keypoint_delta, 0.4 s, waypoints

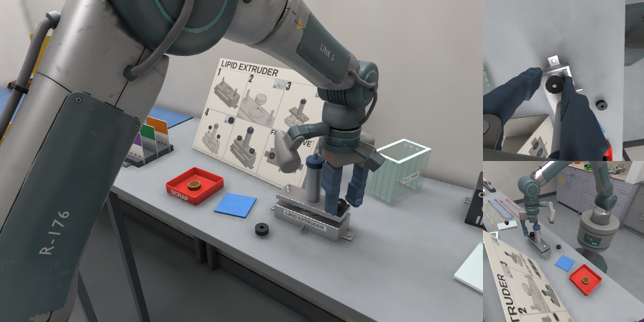R 168 400 540, 0 100 0, -94 0 -34, 38. Camera 473, -2 47 88, 100 4 0

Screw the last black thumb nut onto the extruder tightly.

R497495498501500502501501501
